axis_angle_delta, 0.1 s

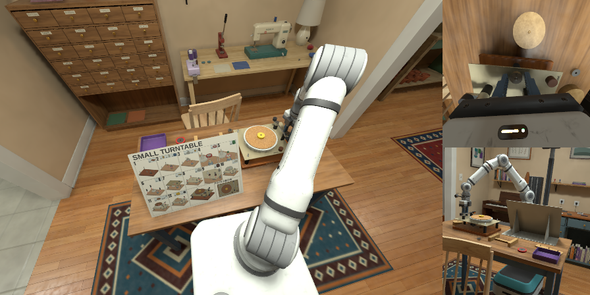R 534 -330 904, 0 -1 -100, -97 -23 0, 35. Base. Head -11 51. Camera -2 136 1546, 61 -11 -78, -18 -98 0

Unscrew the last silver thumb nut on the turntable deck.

position: 0.0 0.0 0.0; rotation: 0.01 0.00 -1.00 29.5
base: 0.0 0.0 0.0
